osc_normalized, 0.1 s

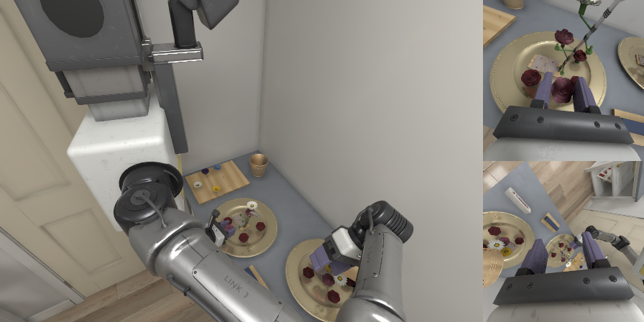R 414 -332 409, -58 2 -82, -81 11 58, 60. L 229 22 100, 81 42 -40, 46 -89 0, 37. Base. Camera 151 -542 975, 17 73 -66, 97 -23 0

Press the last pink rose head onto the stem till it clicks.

[0.000, 0.000, 0.000, 0.000, 0.000, 0.000, -0.28, 0.000, 0.000, 0.000, 0.000, 0.000, 0.000, 0.22, 0.000, 0.000, 0.000]
